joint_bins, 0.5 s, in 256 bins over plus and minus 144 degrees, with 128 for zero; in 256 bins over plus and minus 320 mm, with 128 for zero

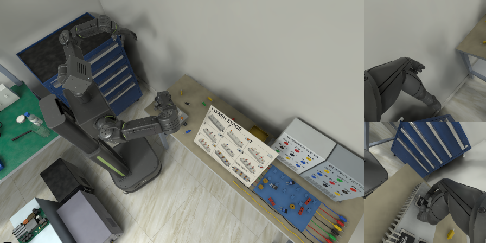R joints 107 34 -127 116 102 -30 -31, 420 -47 44, 14 -11 -98, -13 98 -13, 8, tips 14 24 91, 15 52 92, 5 38 54, -9 35 48, -18 35 44. L joints 146 78 -116 119 90 -81 40, 448 331 312, 0 0 -100, -100 0 0, 81, tips 13 10 103, 18 -89 104, 3 -90 105, -11 -90 102, -24 -88 86. Torso joints 674. Base. Camera 179 -796 1211, 22 42 -88, 83 -56 -7

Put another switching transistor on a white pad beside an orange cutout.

128 128 128 128 128 128 128 42 128 125 129 127 132 129 128 128 128 128 128 128 128 128 128 128 128 128 128 128 128 128 255 128 128 128 128 128 128 128 128 128 128 128 128 128 128 128 128 128 128 128
